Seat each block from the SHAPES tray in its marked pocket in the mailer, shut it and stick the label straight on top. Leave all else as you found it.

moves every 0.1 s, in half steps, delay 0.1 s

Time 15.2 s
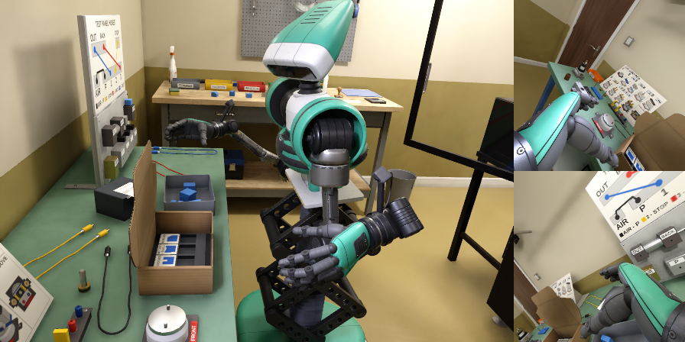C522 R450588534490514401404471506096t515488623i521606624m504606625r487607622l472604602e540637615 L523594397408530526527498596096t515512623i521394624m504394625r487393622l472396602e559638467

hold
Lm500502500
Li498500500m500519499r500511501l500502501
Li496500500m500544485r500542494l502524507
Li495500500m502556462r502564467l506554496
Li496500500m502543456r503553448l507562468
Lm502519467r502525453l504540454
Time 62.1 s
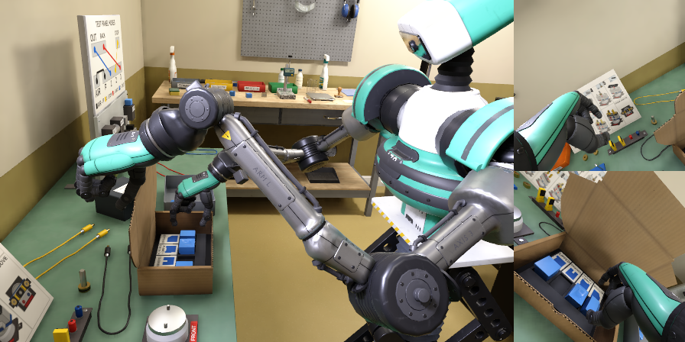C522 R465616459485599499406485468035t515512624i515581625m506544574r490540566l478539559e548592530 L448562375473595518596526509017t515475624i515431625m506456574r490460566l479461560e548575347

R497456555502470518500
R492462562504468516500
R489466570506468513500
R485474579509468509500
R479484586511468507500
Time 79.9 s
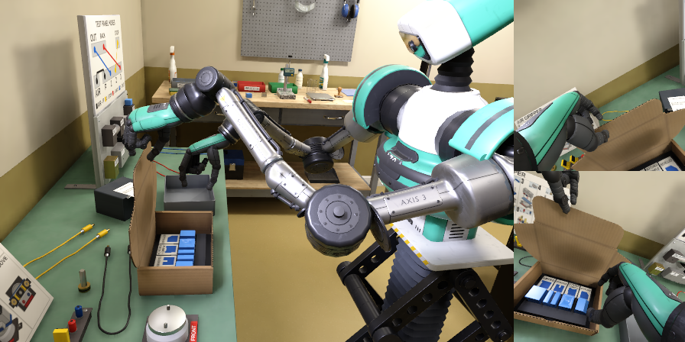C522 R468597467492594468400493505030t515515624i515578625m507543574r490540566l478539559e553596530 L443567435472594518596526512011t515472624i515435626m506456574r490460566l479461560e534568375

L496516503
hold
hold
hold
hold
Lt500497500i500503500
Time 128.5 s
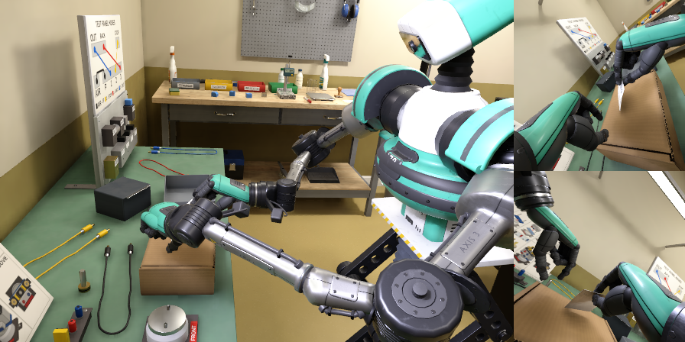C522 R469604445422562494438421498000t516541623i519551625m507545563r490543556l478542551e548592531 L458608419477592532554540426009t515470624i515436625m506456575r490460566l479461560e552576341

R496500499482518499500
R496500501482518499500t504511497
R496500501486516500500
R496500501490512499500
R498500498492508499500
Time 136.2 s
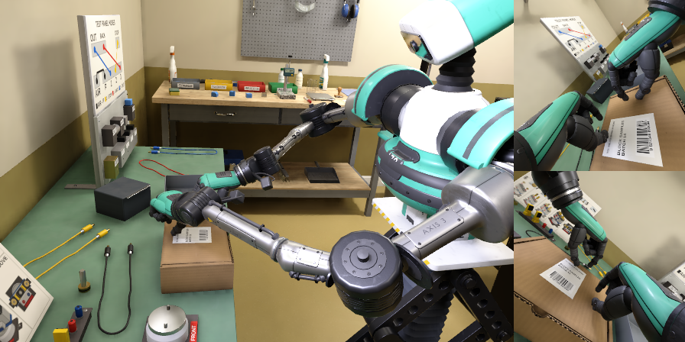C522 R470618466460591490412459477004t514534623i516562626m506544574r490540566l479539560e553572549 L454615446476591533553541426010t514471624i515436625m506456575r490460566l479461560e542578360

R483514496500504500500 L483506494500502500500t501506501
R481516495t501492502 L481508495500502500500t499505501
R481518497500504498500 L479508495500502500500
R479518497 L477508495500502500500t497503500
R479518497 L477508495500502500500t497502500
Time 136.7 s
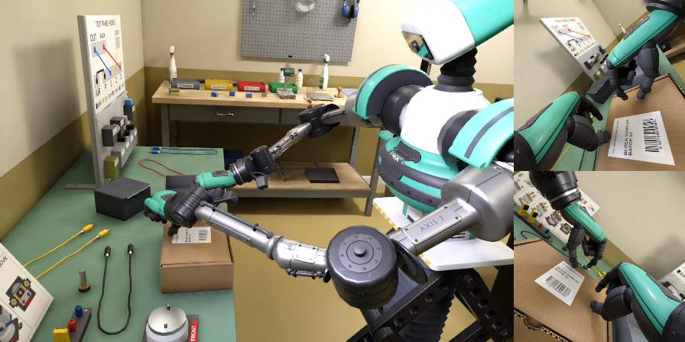C522 R467617465460591491411459480008t514530624i516562626m506544574r490540566l479539560e551574547 L451615446477591534551541425012t517473625i515436625m506456575r490460566l479461560e541578363

R479520497500504500500t502496502 L479508495500502500500t496501500
R481520497 L479508495500502500500
R481520497 L479506495500502500500t496501500
R481520497500504500500t502495501 L479506497t496502501
R481520497 L479506497498502500500
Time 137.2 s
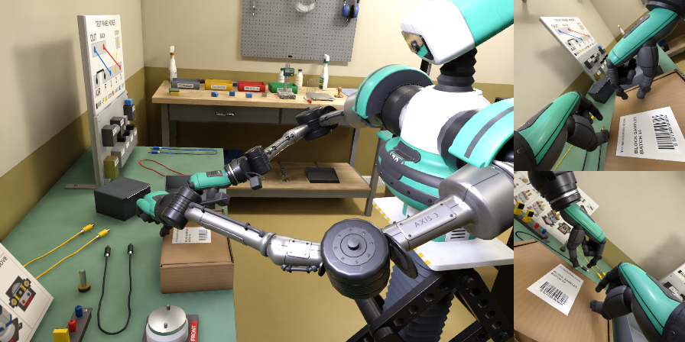C522 R464617464460591491411459481007t514531625i516562626m506544574r490540566l479539560e549575546 L448615445478591535550541424011t514472624i515436625m506456575r490460566l479461560e540578367

R486520498 Lt500499500
L494500499t502497499
Rt502496501
hold
hold
hold
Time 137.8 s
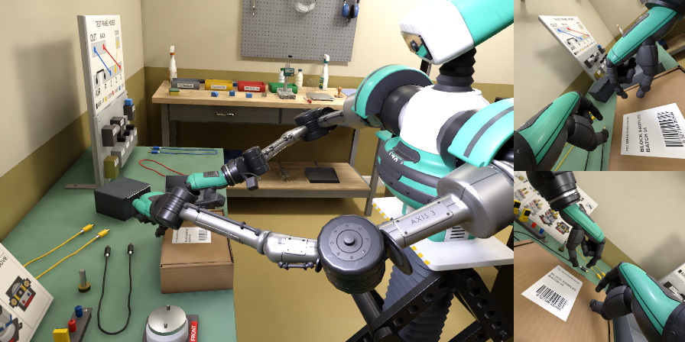C522 R462617463460591492410459482007t515531625i516562626m506544574r490540566l479539560e548575545 L446615444478591534549541423010t515471624i515436625m506456575r490460566l479461560e539577369

L494504499
L492506499
Rt501495501
L496502501
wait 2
R496498499t501495501 L496492501
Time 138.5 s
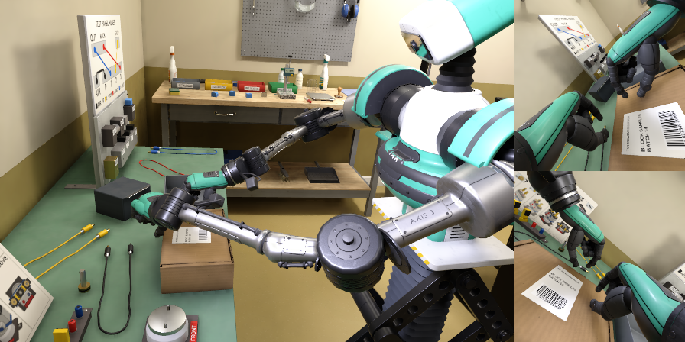C522 R462617463460591492410459482007t515531624i516562626m506544574r490540566l479539560e548575545 L445616444478591534549541423010t515471624i515436625m506456575r490460566l479461560e539577369

R500480498500502502500 L498482498500498500500
R517468490499500508500t500497500 L499482494500494500500e499488476
R542472482498500512500t499503499 L505486491502490500500
R563488473498502514500t499504499 L509490493502488500500
R570500468497502519500 L507494495500490500500
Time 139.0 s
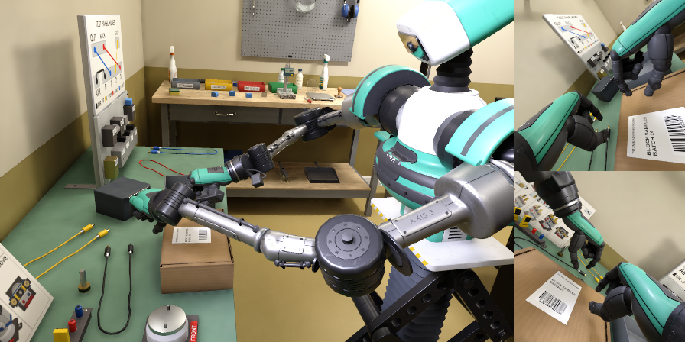C522 R467612461455589491413454483009t516529625i516562626m506544574r490540566l479539560e550577546 L445612443476591533554541426010t515471624i515436625m506456575r490460566l479461560e539575364

R574508465497500521500e522526497 L503498495500494500500
R574512467497500519500e521528493
R574512465497500519500e520534487
R574514465497500519500
R566518470495502521500
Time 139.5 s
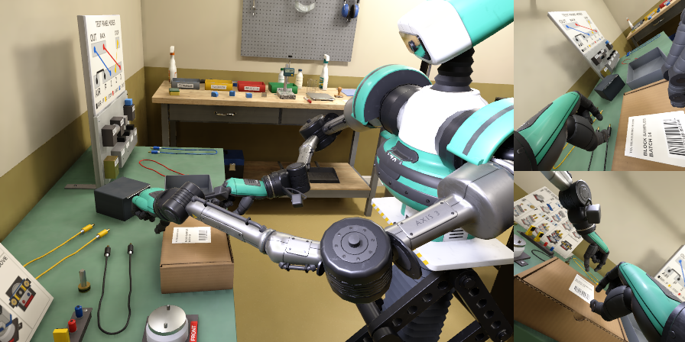C522 R485614452441580489421440485007t515531624i516562626m506544574r490540566l479539560e555583544 L446612443475591532556541428010t515471624i515436625m506456575r490460566l479461560e539575362

R559528477495502521500
R543542488497502519500
R526550496498502516500
R514548500498500512500
R506542499497500508500
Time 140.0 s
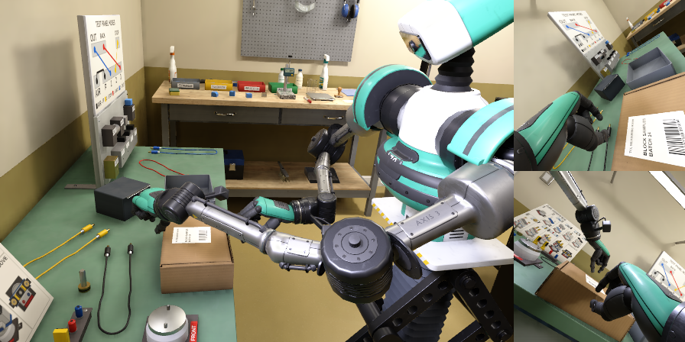C522 R499623447427567488434426488007t515531624i516562626m506544574r490540566l479539560e563594539 L446612442475591532556541428010t515471624i515436625m506456575r490460566l479461560e539575362

R498534498499500506500e499510490
R492528499e493506491
R486520500
R482512499
R478506499
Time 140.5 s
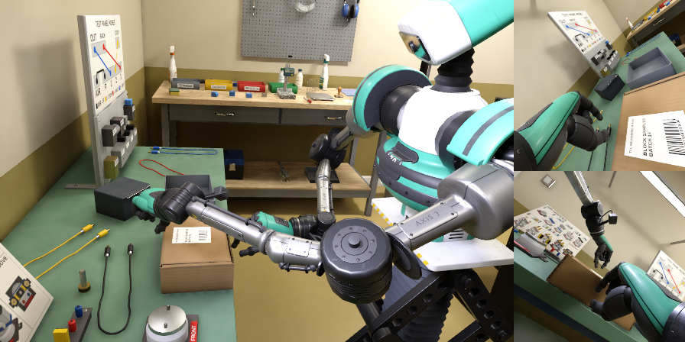C522 R497631447424564487437423489007t515531624i516562626m506544574r490540566l479539560e562595537 L446612442475591532556541428010t515471624i515436625m506456575r490460566l479461560e539575362

R478502499
R477500497
R477500497i499501500
R476498499
R476498499
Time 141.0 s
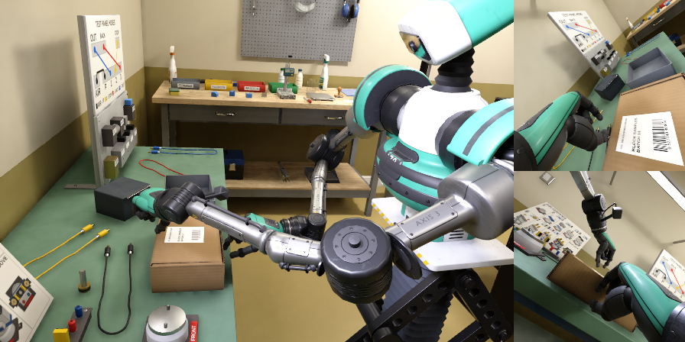C522 R491631446424564487437423489007t515531624i516561625m506544574r490540566l479539560e560595536 L446612442475591532556541428010t515471624i515436625m506456575r490460566l479461560e539575362

R478500499
R480500499i499502501
R488500498i499503501
hold
hold
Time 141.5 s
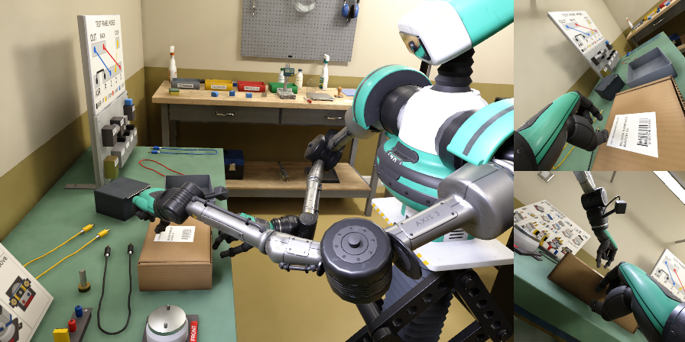C522 R486631446424564487437423489007t515531624i515562626m506544574r490540566l479539560e559596535 L446612442475591532556541428010t515471624i515436625m506456575r490460566l479461560e539575362

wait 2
L500498500
L502496500
L504496499
Ri500502500
hold
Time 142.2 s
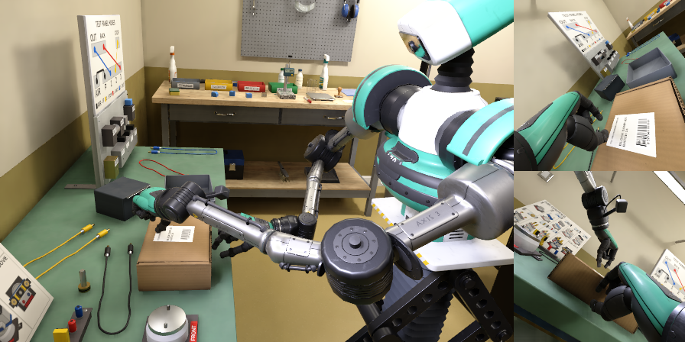C522 R486631446424564487437423489007t515531624i515562626m506544574r490540566l479539560e559596535 L446611442475591532556541428010t515471624i515436625m506456575r490460566l479461560e540575362

hold
L495506505
Ri499501500 L489514510500502500500
L489516510
L495514507498502500500
L505512503
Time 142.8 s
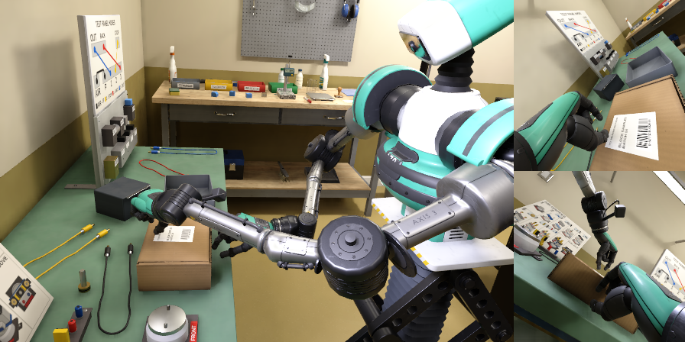C522 R486631446424564487437423489007t515531624i515563625m506544575r490540566l479539560e559596535 L444614444475591533556541428010t515471624i515436625m506456575r490460566l479461560e539576366

L517508504
L529504502
L537502503
Ri500499500 L541502504
L543502504502502498500t501503501
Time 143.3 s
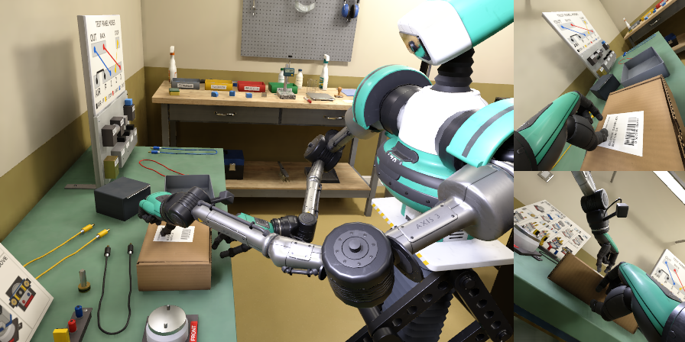C522 R486631446424564487437423489007t515531624i515563625m506544575r490540566l479539560e559596535 L451615445475591532555540427008t514469624i515436625m506456575r490460566l479461560e542577360

L543502504
L541502504e514500472
L539502504500500500500t502504501e512498474
L535502503
L523502503
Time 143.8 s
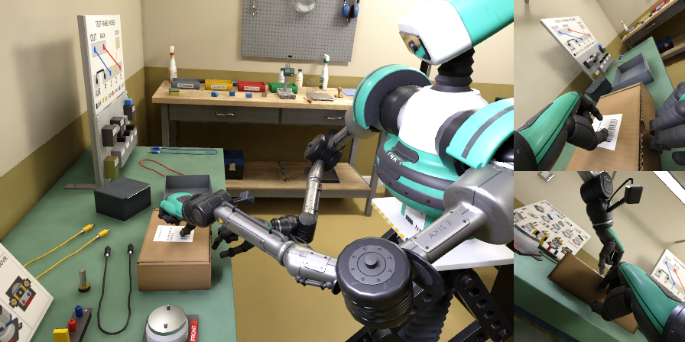C522 R486631446424564487437423489007t515531624i515562625m506544575r490540566l479539560e559595535 L462615446475591532555541427008t515469624i515436625m506456575r490460566l479461560e545578352

Lt501505501
hold
Lt501505502
hold
L501504506
L500508514t501506501
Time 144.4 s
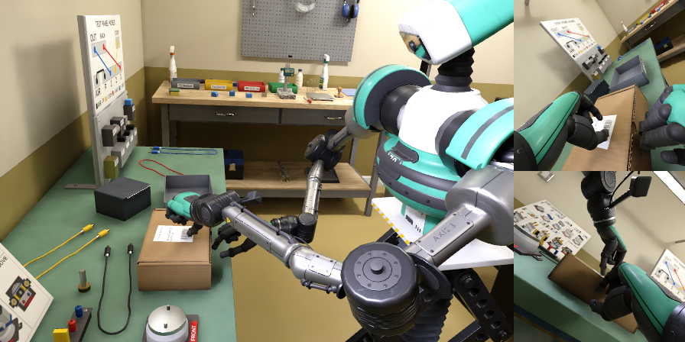C522 R486631446424564487437423489007t515531624i515562625m506544575r490540566l479539560e559595535 L463615446475591532555541427009t515470625i515436625m506456575r490460566l479461560e546578352

L499510520t501505501
R498500502 L497510525
L498510529
L494510525t502504500
L482510517
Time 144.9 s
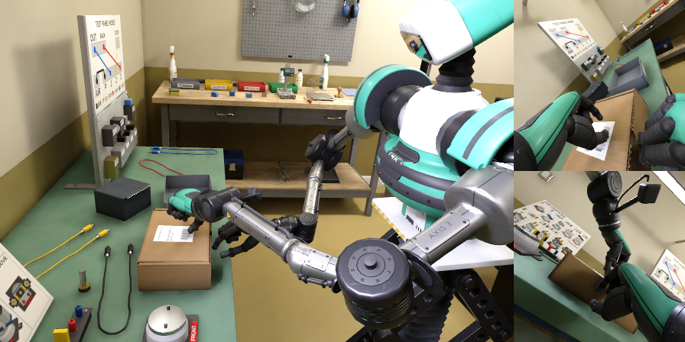C522 R486631446424564487437423489007t515531624i515562625m506544575r490540566l479539560e559595535 L463615452476591532555540427010t514471625i515436625m506456575r490460566l479461560e544579357

L469510509
L460508502
L455508494
L452506493t497503501
R500498500 L452506493t496503501
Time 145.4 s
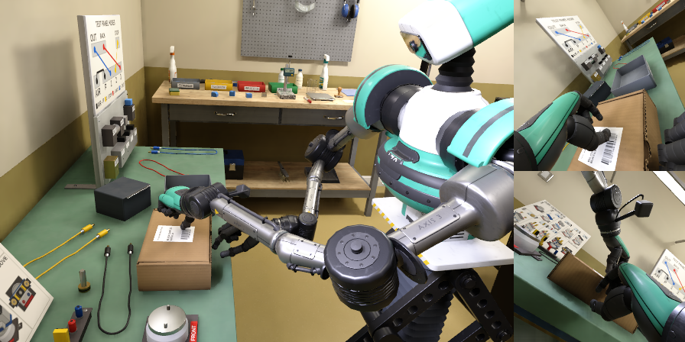C522 R486631446424564487437423489007t515531624i515562625m506544575r490540566l479539560e559595535 L455615453476592533555540427010t519471624i515436625m506456575r490460566l479461560e540577364

R510496501 L452506493t495504501
R522494501 L454504492t494504501
R527492502 L458496490t494505501
R525492503 L464488489t494505501
R516494502 L474476488
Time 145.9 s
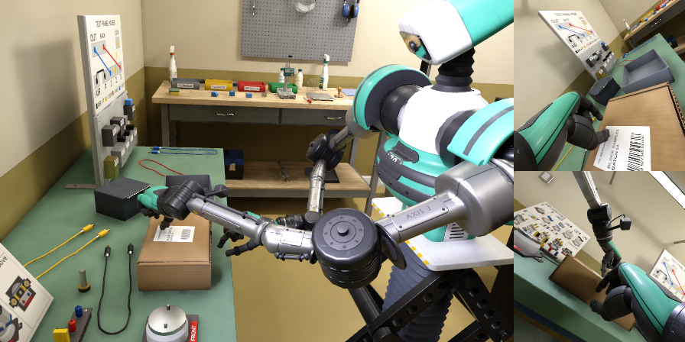C522 R491630447424564487437423489007t515531624i515562625m506544575r490540566l479539560e561595536 L444615451477592533555540427011t514473625i515436625m506456575r490460566l479461560e537575372

L484466488t500499499
L493474491t503497499
Lt503496499
Lt502498500
hold
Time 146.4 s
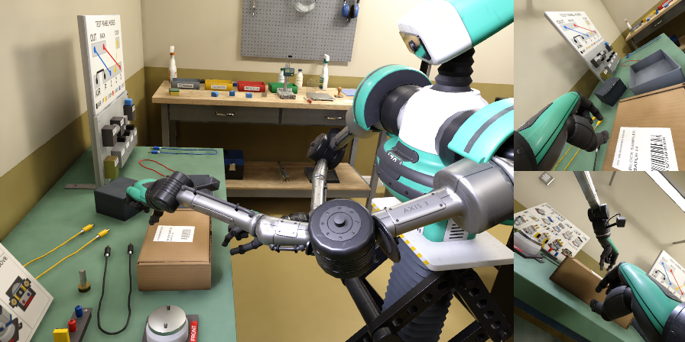C522 R492629447424564487437423489007t515531624i515562625m506544575r490540566l479539560e561595537 L441610449476591533555541427010t515471624i515436625m506456575r490460566l479461560e536572372

R500496502t500497500i500504500 L502498498t500504500i499496500
R503480508t500492500i500509500e495488511 L508488485t500509500i500490500
R507462517t500486500i500514500e495478523 L516476467t500514500i500485500
R506450527500502498500t500483500i500517500e499468533 L523462448t500517500i500483500e512486432
R501444536501502496500t500484500i500516500 L529452435t500513500i500487500
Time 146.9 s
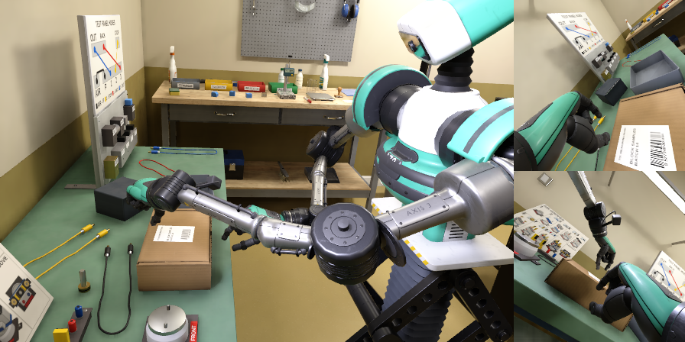C522 R493624449424564487437423489022t515521624i515572625m506544575r490540566l479539560e561591541 L443606444476591533555541427026t515481624i515424625m506457574r490460566l479461560e538571363

R489440552502500488500 L534444424500500500500i500493500
R479440568503500479500 L535444422
R473438581504502475500 L532444425500500498500
R470440585504502473500 L528448431
R470442583504502475500 L523458446
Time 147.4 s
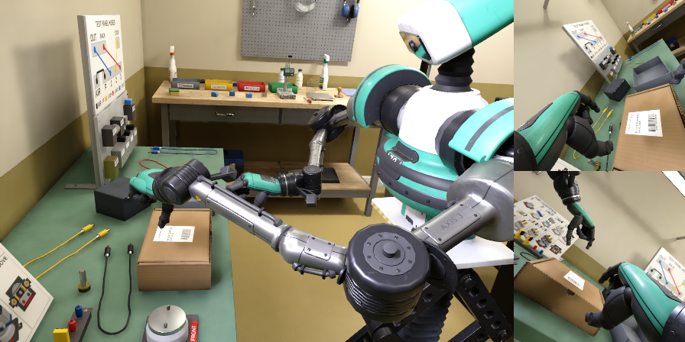C522 R489610464434574490427433488041t515508624i515585625m506544575r490540566l479539560e562573554 L451593426475591532555541427041t515491624i515415625m506457574r490460566l479461560e544568346

R472446575505500477500 L517470461
R478456560503500479500 L509484480500500500500
R486468542502502486500
R493484523 L500500500
R497494508500500498500
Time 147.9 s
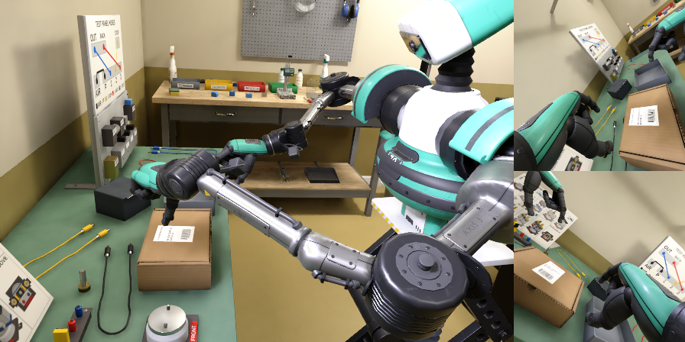C522 R484597482450586493415449487041t515508624i515585625m506544575r490540566l479539560e569548562 L455586417475591532555541427041t515491624i515415625m506457574r490460566l479461560e548566339

hold
R500500500
hold
hold
hold
